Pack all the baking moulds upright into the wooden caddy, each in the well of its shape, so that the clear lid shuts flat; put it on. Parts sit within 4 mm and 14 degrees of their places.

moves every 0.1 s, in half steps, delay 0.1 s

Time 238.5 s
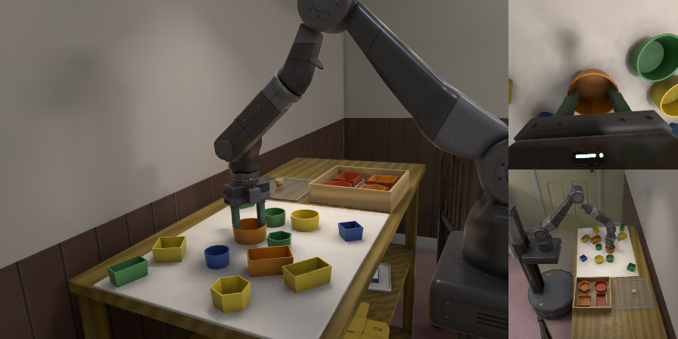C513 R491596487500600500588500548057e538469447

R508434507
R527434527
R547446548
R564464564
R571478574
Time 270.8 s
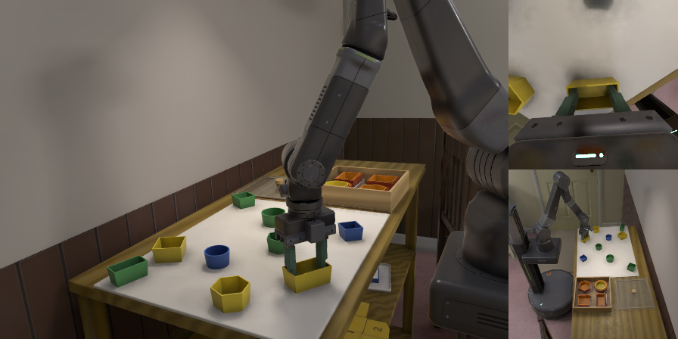C513 R520597429500600500591500542057e549453413

R504448503
R504432512500498500500
R513434538500496500500
R526448568500494500500
R533464591500492500500
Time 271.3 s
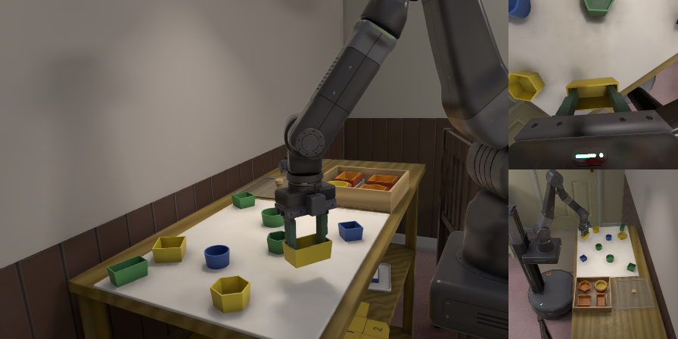C513 R521585431500600500590500543057e563445415

R537478603500490500500
R539490608502490499500
R539496608502490499500
R539500608502488499500
R540502610502488499500
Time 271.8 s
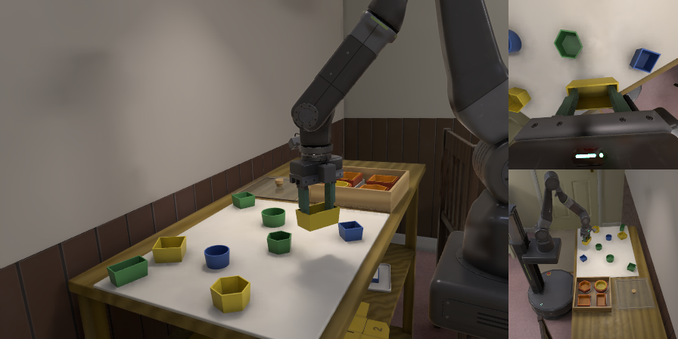C513 R531577459500600499586501551057e572442427

R540502610502488499500
R540504610502488499500
R540504610502490499500
R540504610502490499500
R539504608502488499500
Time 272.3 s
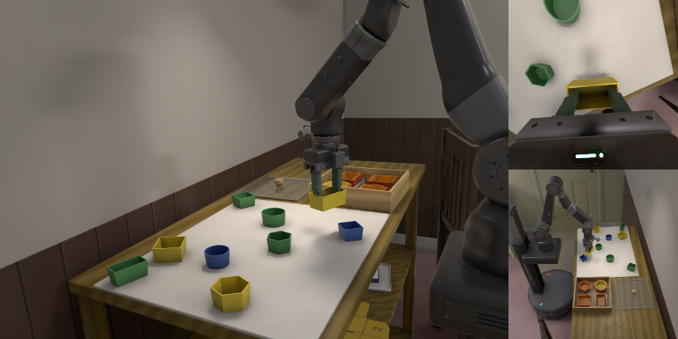C513 R541577488500600500580501560057e573445442

R538504609502488499500
R538502609502490499500
R540502610500490500500
R539502608500488500500
R539504608502488499500
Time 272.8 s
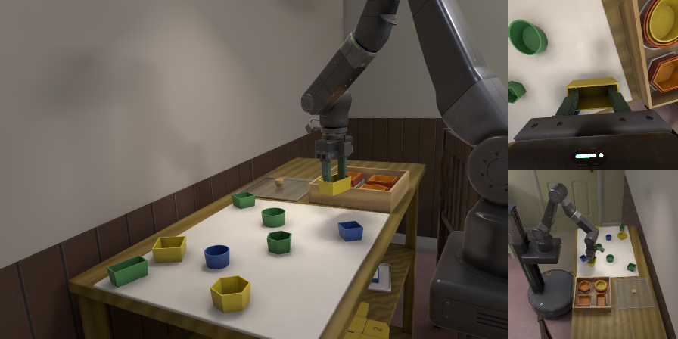C513 R552577517500600499574501568057e575451459

R539502606502490499500
R539502606502490499500
R539502606502488499500
R539502606502488499500
R539502608500490500500
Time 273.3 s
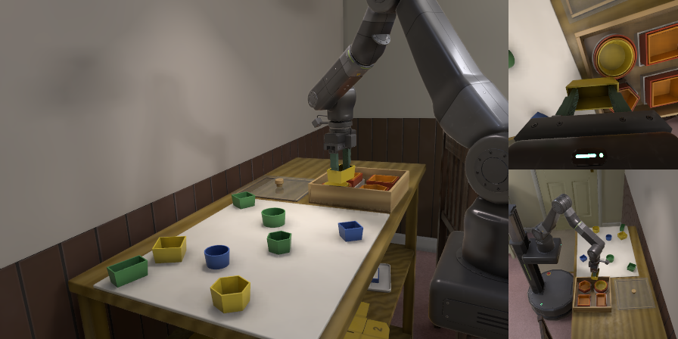C513 R562577546500600500566500575057e578460477

R539502606501490502500
R540504605503490501500
R539506602502488499500
R535510590502488499500
R527512574502490499500
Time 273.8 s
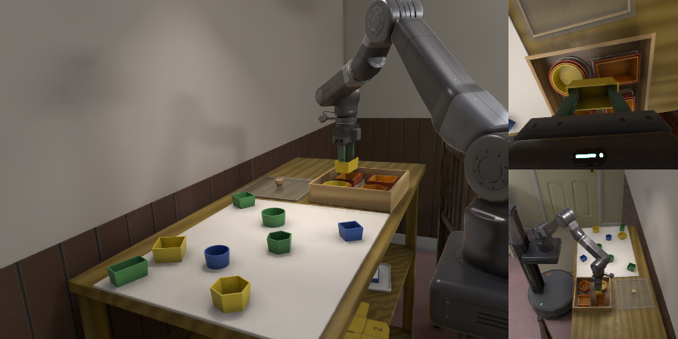C513 R573578575500600499558500582057e582476494

R517512547500492500500
R508512525
R505508509503498501500
hold
hold
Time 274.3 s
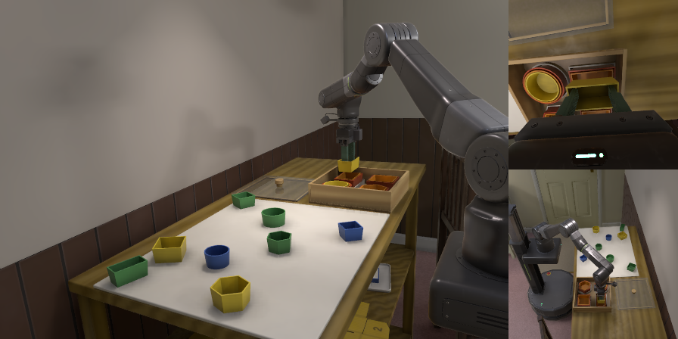C513 R577581587500600500553500585057e584486502

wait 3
R499498498
R498498496
R500498496
hold
hold
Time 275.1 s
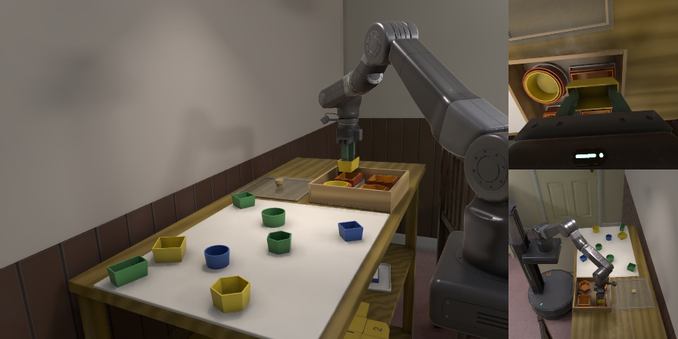C513 R577581587500600500553500585057e584486502

hold
R499512498
R499526498
R499540498
R499546498
R499546498
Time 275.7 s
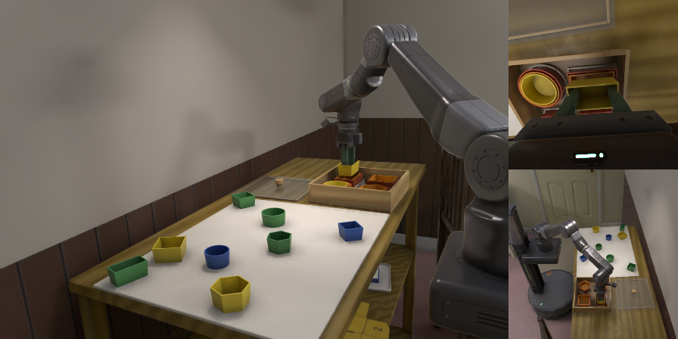C513 R577585587500600500553500585057e584488503

R501538497
R501528497
R501518497
R499508498
hold
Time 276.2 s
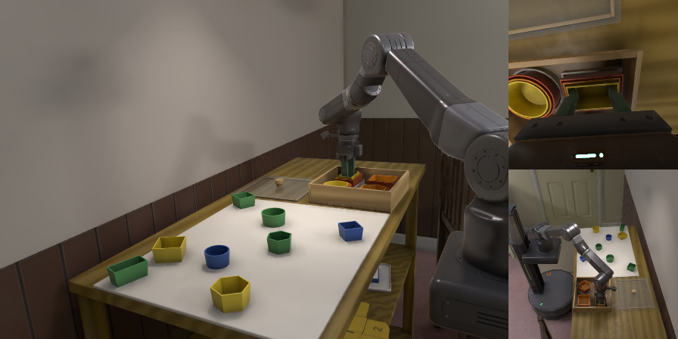C513 R577594587500600500553500585057e583492506

hold
R501500497500500500490
hold
hold
hold
hold
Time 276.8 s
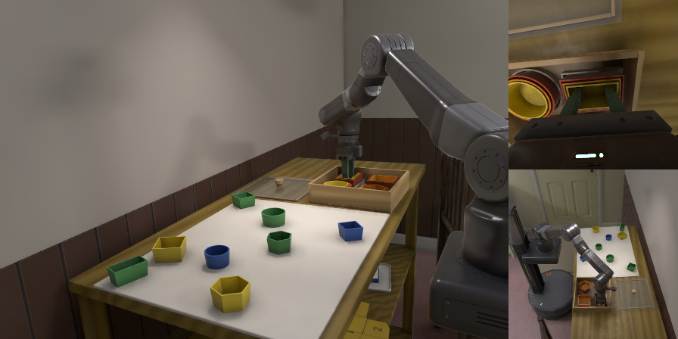C513 R577595587500600500553500585047e583493506

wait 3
R501488497
R498474496
R494456492
R482448482
R460454462500496500500
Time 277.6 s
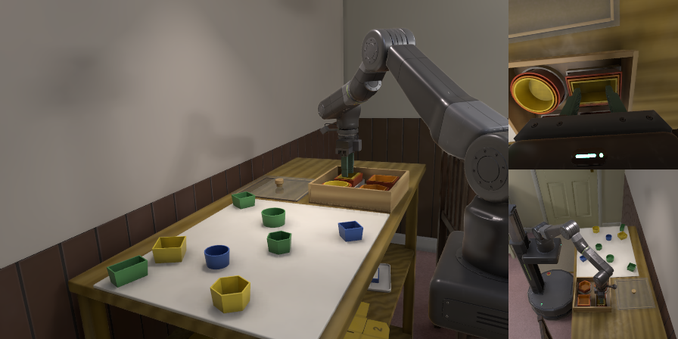C513 R576590587500600500552500585047e583490504

R439470442500494500482
R422482427500492500500
R418490423500492500500
R415494422500492500500
R415498422500490500500
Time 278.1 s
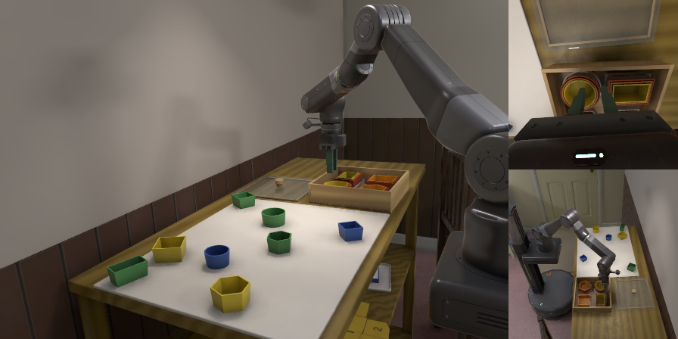C513 R558582570500600500547500588029e575477493

R418500423500490500500
R418500423498490501500
R416500424498490501500
R415500422500490500500
R417500421500490500500
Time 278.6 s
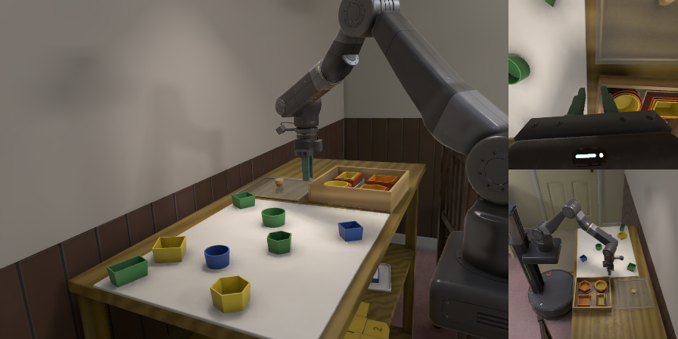C513 R535582549500600500539500592029e565470480

R418500423500490500500
R418502423498492501500
R416502424498492501500
R416500424500490500500
R416500424500490500500
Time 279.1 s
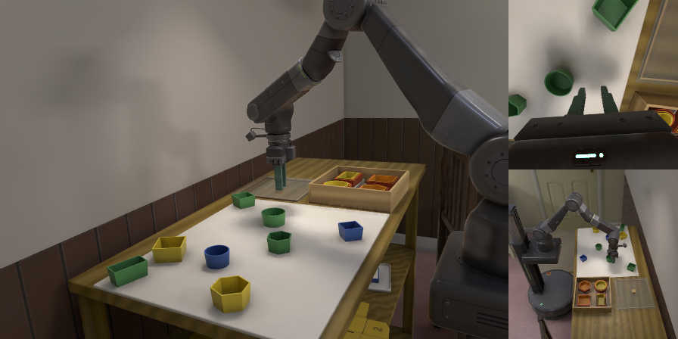C513 R512582529500600500531500595029e554468468

R418500423501490502500
R418502423499490503500
R416500424498490501500
R417502426500490500500
R418502423500490500500
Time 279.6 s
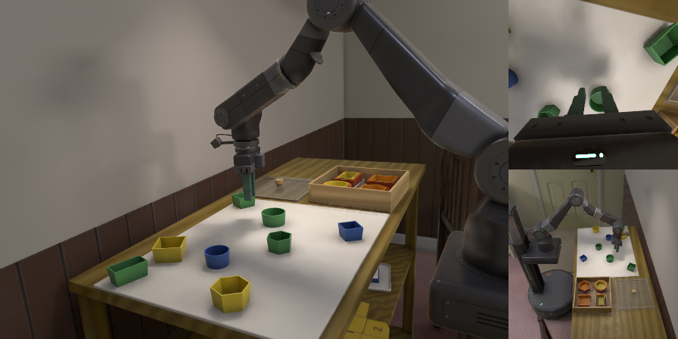C513 R489581508500600500522500598029e543468457

R418502423498490501500
R416500424498490501500
R419502425500492500500
R419504425501492502500
R419506425501490502500
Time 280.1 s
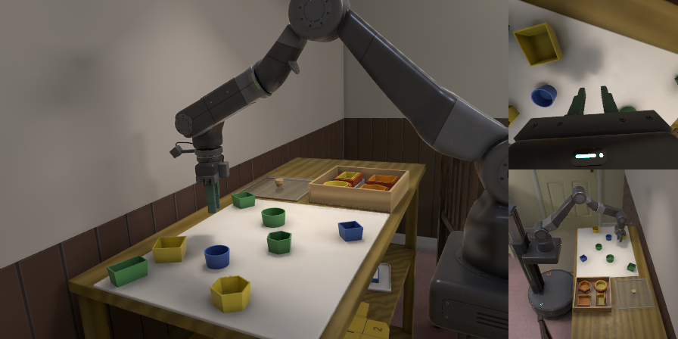C513 R467582488501600500513500599029e533473446

R417512426498490501500
R421518428498490501500
R433528440500490500500
R450532451501492502500
R472532472499494503500
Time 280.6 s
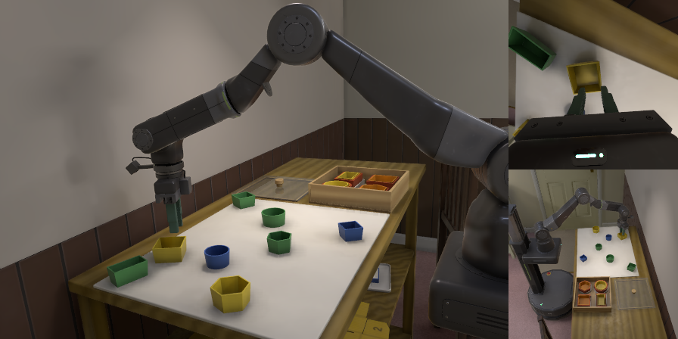C513 R446586470501600500504500600029e521484436

R489524488498494501500
R499514498
hold
hold
hold
hold
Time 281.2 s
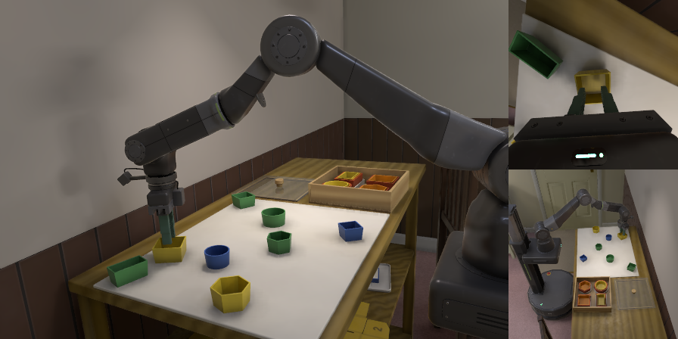C513 R444591467500600500501500600029e518488434

hold
R504502503
hold
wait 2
R502510499
R502520499
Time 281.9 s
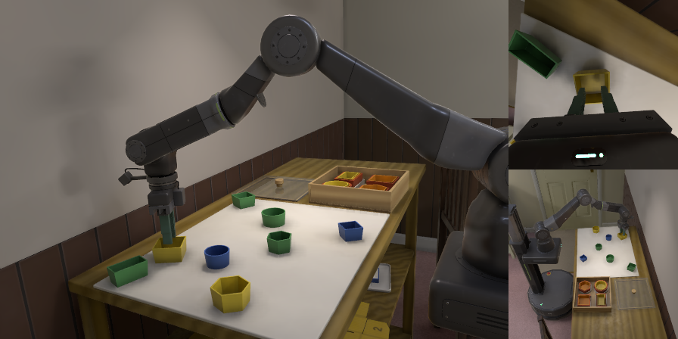C513 R444591467500600500501500600029e518488434

R502528499
R502526499
R502518499
R502510499501500502512
R502506499
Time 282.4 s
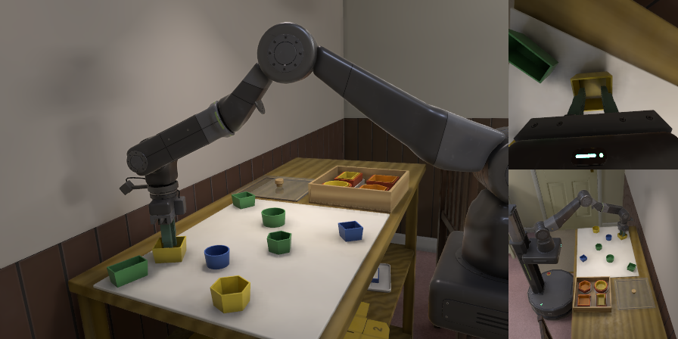C513 R444597467500600500501500600029e516491435

hold
hold
hold
hold
hold
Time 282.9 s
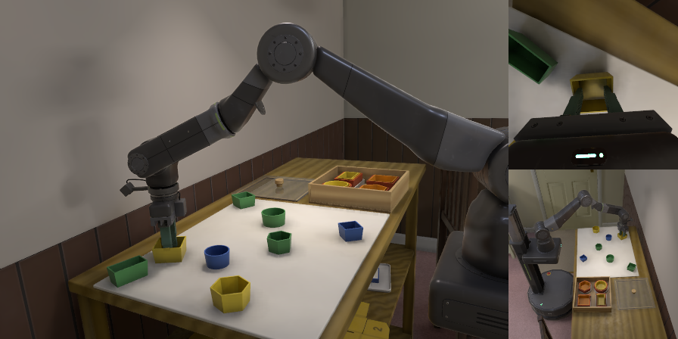C513 R444597467500600500501500600039e516491434

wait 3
R503486501
R503470501
R504446503
R510432506
R533432521500502500500
R559446537500506500500
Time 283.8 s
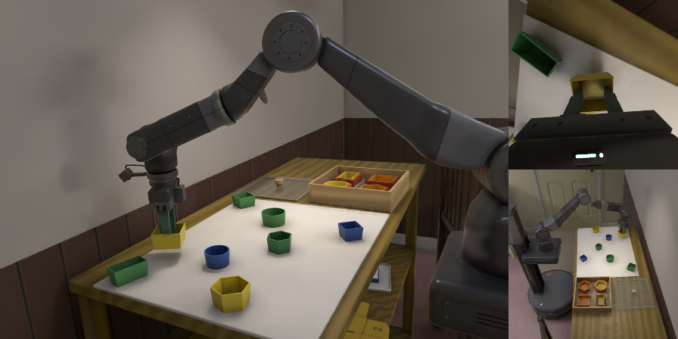C513 R445587468500600500501500600039e520485434

R582462550500508500500
R592476556500508500500
R596488561499508498500
R594494562499510498500
R594496562502510499500
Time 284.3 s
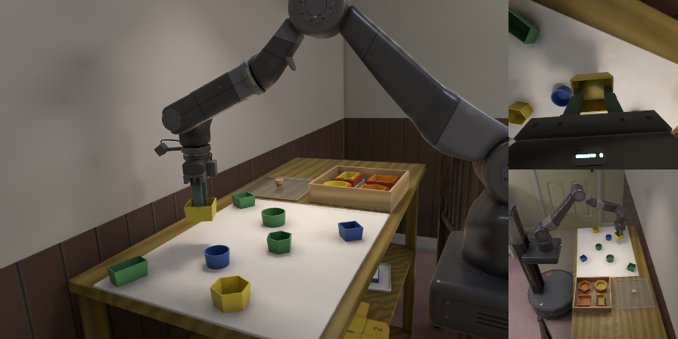C513 R463578480499600500506500600039e533471440

R596498561502508499500
R596500561500508500500
R596502561500510500500
R596500561500510500500
R596500561500508500500
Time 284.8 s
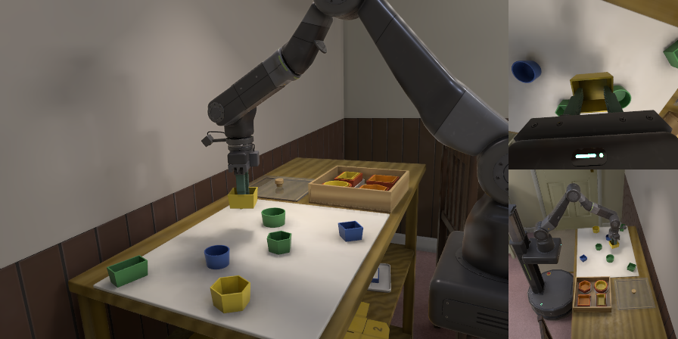C513 R491577498499600500516500599039e546463449

R596500561502508499500
R594502560501510497500
R594500560499510498500
R596502561500508500500
R596500561502508499500
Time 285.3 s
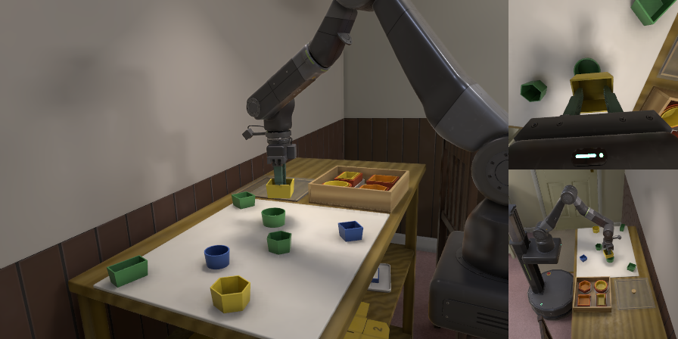C513 R516577515500600500524500597039e557459458

R594500562502510499500
R594500562500510500500
R595502559500510500500
R595502559502508499500
R594500560502508499500
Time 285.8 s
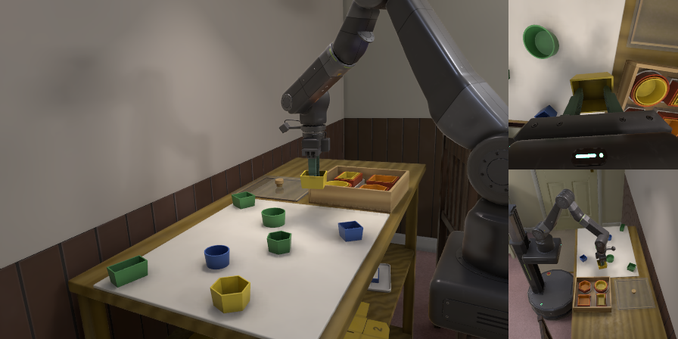C513 R542577531499600500533501595039e569458467

R594500562499510498500
R594500562499510498500
R595502559500508500500
R595502559502508499500
R594502562502510499500
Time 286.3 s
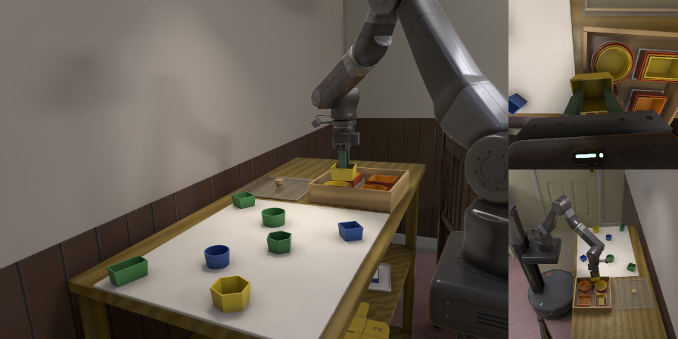C513 R564577546500600499540501592039e581460478

R594502560500510500500
R594504560500508500500
R592506556502508499500
R580508551502510499500
R566510541502510499500
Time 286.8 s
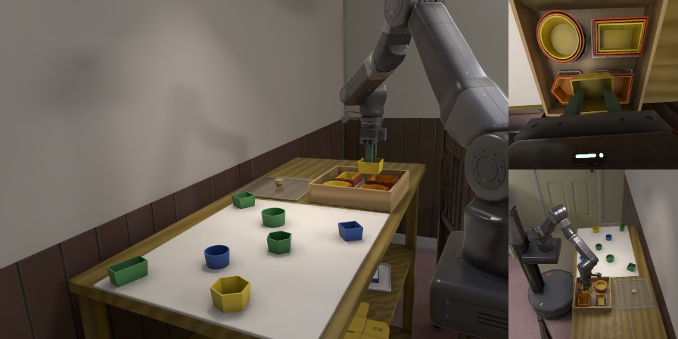C513 R592578564500600500548500588039e592467489

R543512527
R522512513500504500500
R509508504
hold
hold
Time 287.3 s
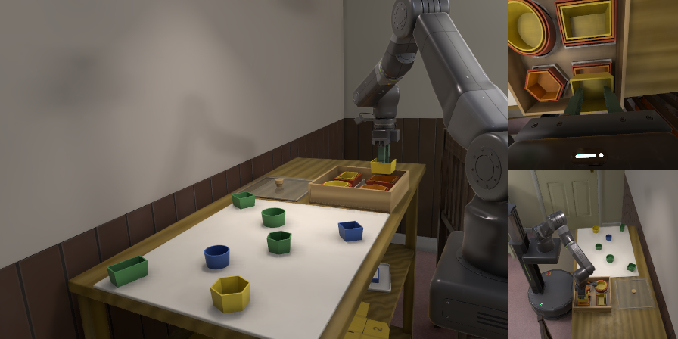C513 R603581571499600500553501585039e598472494

hold
hold
hold
R497500495
hold
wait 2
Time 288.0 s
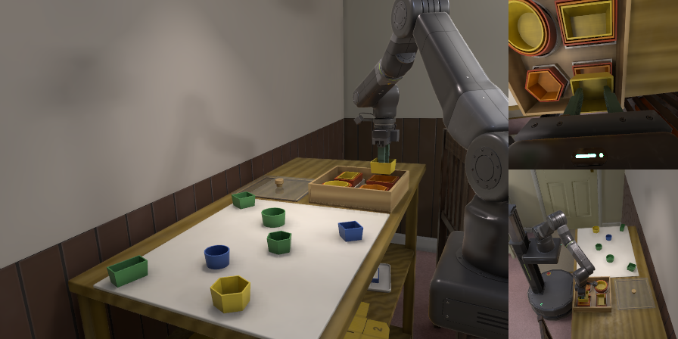C513 R603581571500600500553500585039e597471494

R499514498
R499528498
R499542498
R499546498
R499546498
R501540497
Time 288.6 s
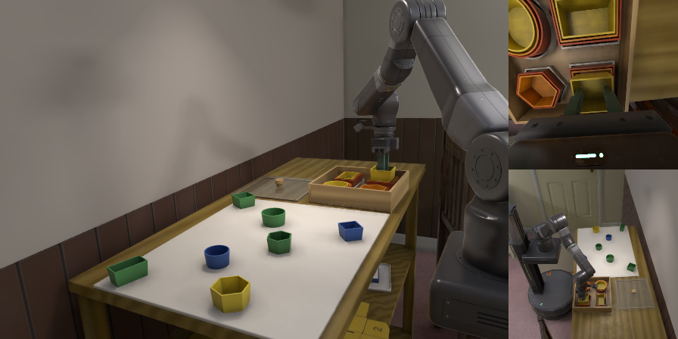C513 R602588571500600500553500585039e597475497

R501530497
R501518497
R499508498
hold
hold
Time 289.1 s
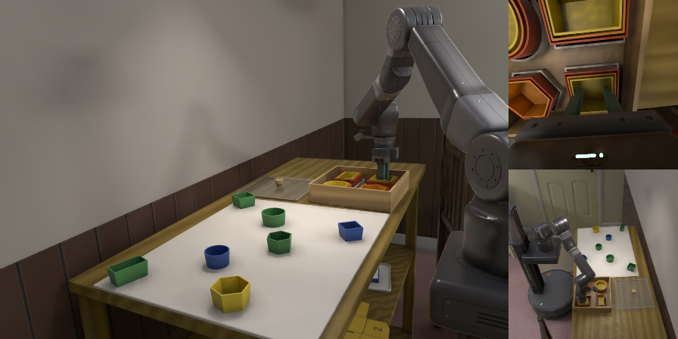C513 R602595571500600500553500585039e597478500

R499500498500500500490
hold
R499502498
hold
R501502497
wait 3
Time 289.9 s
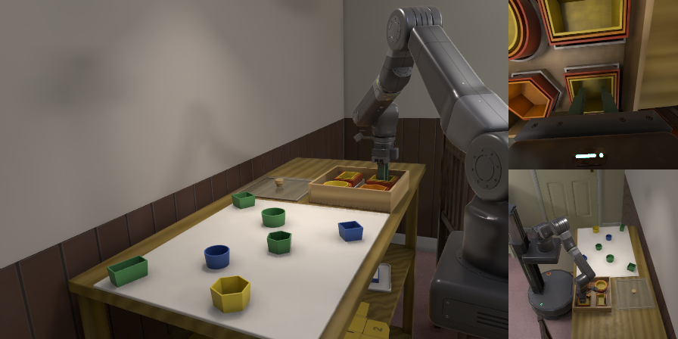C513 R602596571500600500553500585029e596479500

R499488498
R499474498
R496456493
R488446481
R469452457
R451468435500502500497
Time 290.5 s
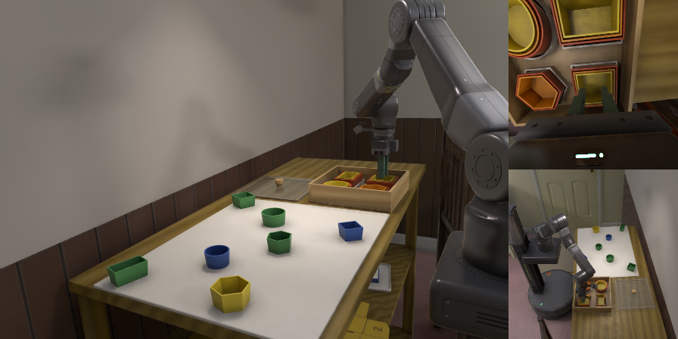C513 R601587569500600500553500585029e596473495

R439482421500504500500
R435488412500506500500
R434494410500506500500
R434498410500506500500
R432500411500506500500
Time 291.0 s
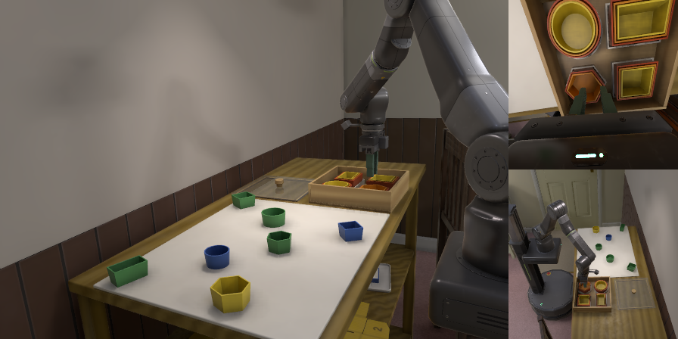C513 R586582549500600501556500583026e589461481

R432500411498506501500
R433500413498506501500
R435502412
R434502410500504500500
R434502410500506500500
